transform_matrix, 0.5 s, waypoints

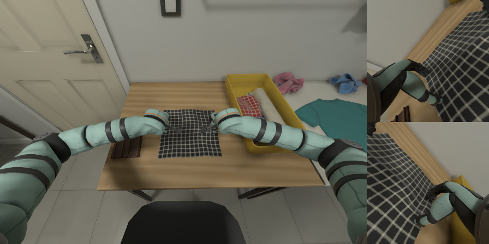R 494 -137 29, 1 0 -100, 100 -1 1, 59, tips 13 4 105, 18 74 105, 4 77 105. L 498 78 29, 3 -1 -100, -100 1 -3, 63, tips 13 -2 105, 17 -77 105, 4 -78 105. Base. Head 0 46. Camera 144 0 549, 59 0 -81, 0 -100 0
right matrix: 0.009 1.000 0.005 0.494 1.000 -0.009 0.000 -0.137 0.000 0.005 -1.000 0.029; gripper: 0.059; thumb: 0.013 0.004 0.105; index: 0.018 0.074 0.105; middle: 0.004 0.077 0.105
left matrix: -0.006 -1.000 0.030 0.498 -1.000 0.006 -0.006 0.078 0.005 -0.030 -1.000 0.029; gripper: 0.063; thumb: 0.013 -0.002 0.105; index: 0.017 -0.077 0.105; middle: 0.004 -0.078 0.105
base: 0.000 0.000 0.000
head: -0.001 0.801

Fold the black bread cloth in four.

right matrix: 0.009 1.000 0.005 0.494 1.000 -0.009 0.000 -0.137 0.000 0.005 -1.000 0.030; gripper: 0.044; thumb: 0.013 0.010 0.104; index: 0.018 0.066 0.105; middle: 0.004 0.067 0.105
left matrix: -0.006 -1.000 0.030 0.494 -1.000 0.006 -0.005 0.078 0.005 -0.030 -1.000 0.030; gripper: 0.047; thumb: 0.013 -0.009 0.105; index: 0.017 -0.068 0.105; middle: 0.004 -0.068 0.105
